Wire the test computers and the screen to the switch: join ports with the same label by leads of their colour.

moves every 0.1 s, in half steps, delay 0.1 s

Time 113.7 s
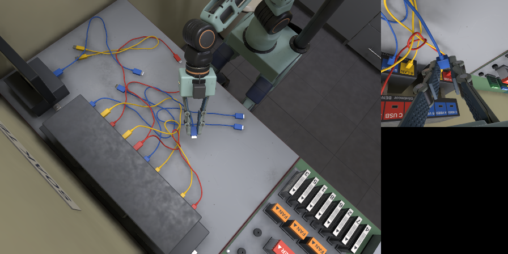C570 R525706320502582442600499503018e582626423

R479478419497558501500
R481478420497558501500
R480478422499558502500
R479482423499556502500
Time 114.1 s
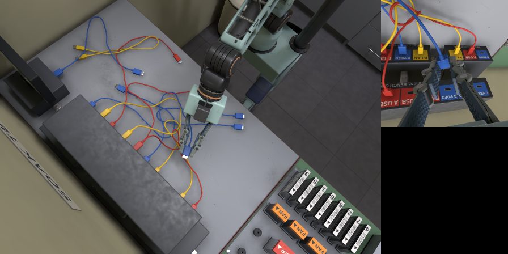C570 R520702303477581447592499460018e583628414

R478488432499544502500
R478494447499532502500
R483500467499518502500
R489504483
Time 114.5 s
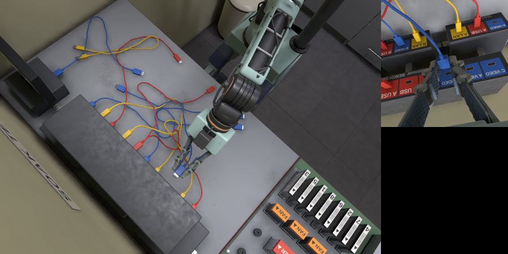C570 R515699288460581458572500431018e583636395

hold
hold
R500500500
hold
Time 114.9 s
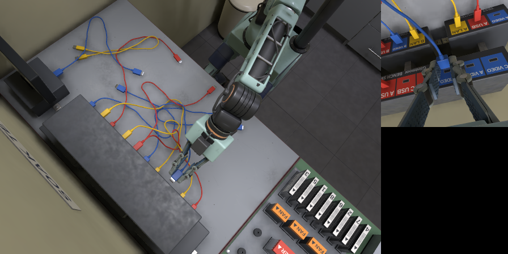C570 R514699287459581458571500430018e582636395

hold
R496500495
R491500489
R489500488
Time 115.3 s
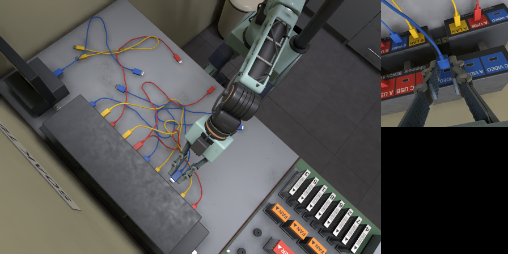C570 R514699286459581458571500430018e582637394

R489498491
R491500492
R491500489
R486500486
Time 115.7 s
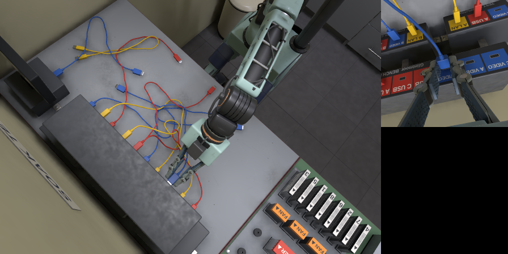C570 R512699284459581459571500430018e580639392

R482500481496500502500
R478500478494500506500
R480500479493500507500
R478500478
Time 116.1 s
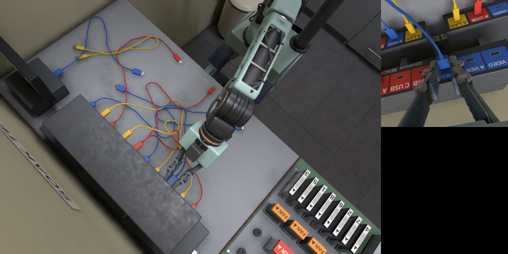C570 R511699283459581459571500430018e579641390

R480500479
R484500484495500504500
R489500491496500502500
R494500494497500501500
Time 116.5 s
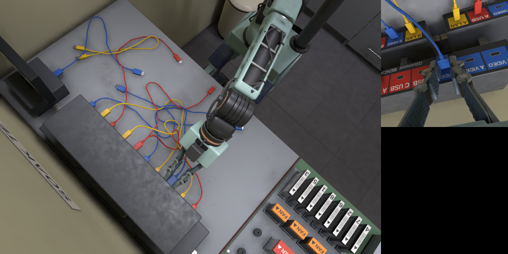C570 R511699283459581459571500430018e579640390

R497498498
R497498498500500500500
hold
hold
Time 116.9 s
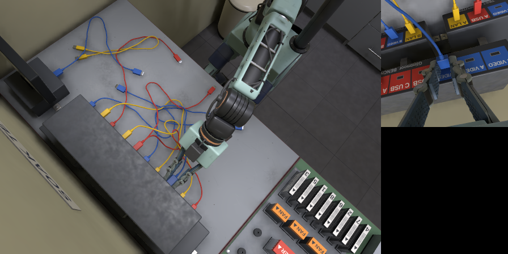C570 R511699283459582459571500430018e579640390

R500500500500500500500
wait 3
R500500500500500500511
hold
hold
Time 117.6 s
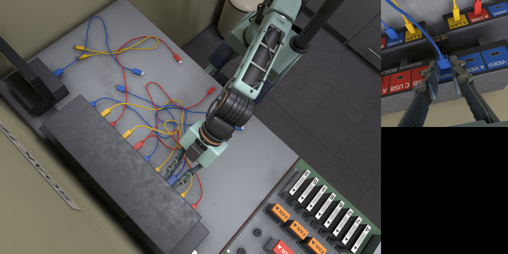C570 R511699283459582459571500430025e579640390

hold
hold
R503494502
R506486506
R514470514500494500500
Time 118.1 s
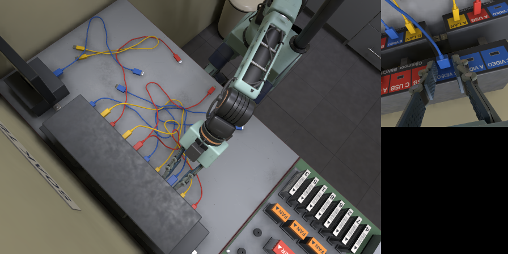C570 R511698283459582459571500430030e579640390

R527458525500488500500
R536460536500474500500
R543476540500462500500
R545500544500452500500
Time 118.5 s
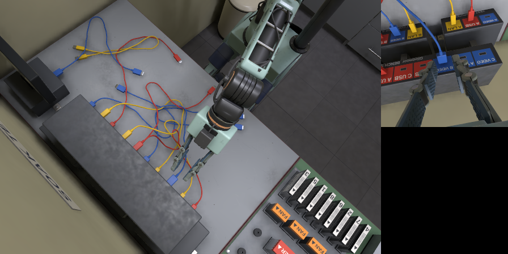C570 R517691289465581453581500441030e581635398

R548518544501444498500
R548528544501442498500
R549530545500440500500
R551530546502440501500
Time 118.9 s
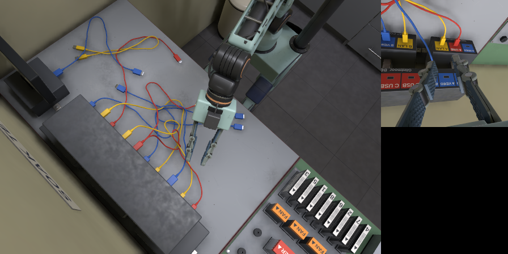C570 R529695300490581442599500483030e582628415

R549530545503442499500
R549530545503440499500
R549528545501440498500
R548530547501440498500
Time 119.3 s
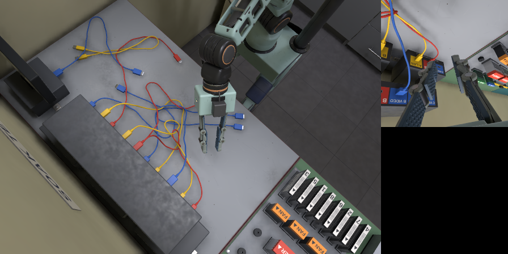C570 R539701309512582443598501522030e580627419

R548530547502442501500
R550532548502440501500
R550530548503440499500
R548530547503440499500
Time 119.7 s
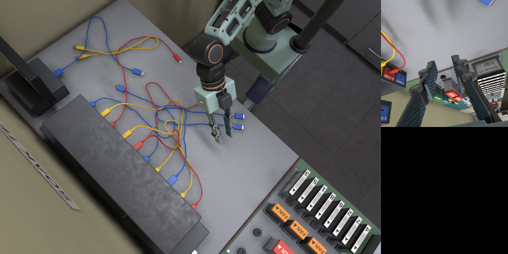C570 R550707319535582454579501561030e577628420

R548530547500442500500
R547530548500442500500
R547530548503440499500
R547534541503448499500
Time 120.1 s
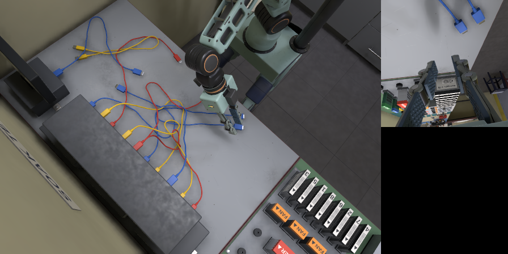C570 R560713329551582473545501589030e572630419

R544536532500460500500
R534530521500474500500
R522522507502488501500
R512514501502496501500
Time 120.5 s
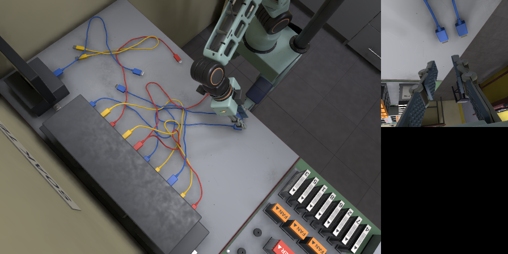C570 R569721335556582488520500598030e569632416

hold
hold
R494514501500496500497
R492530504500494500500
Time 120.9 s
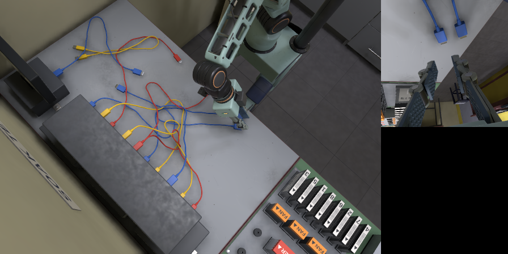C570 R570722335556582489519500598030e569632416

R492546504500494500500
R493554503500494500500
R496552502
R499542502
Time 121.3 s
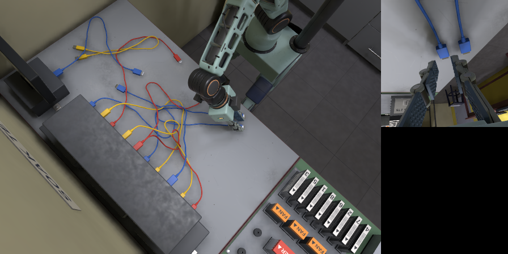C570 R568732336557582492514500599027e564635413

R500526500
R500516500
R500508500
hold
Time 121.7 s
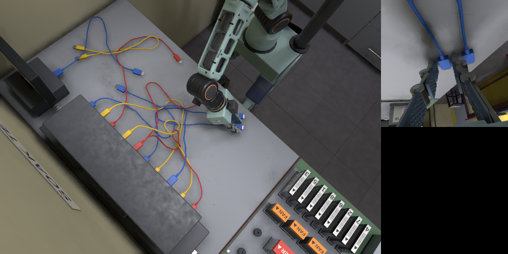C570 R568737336557582492514500599026e562637411

R500504500500500500473
hold
hold
hold
hold
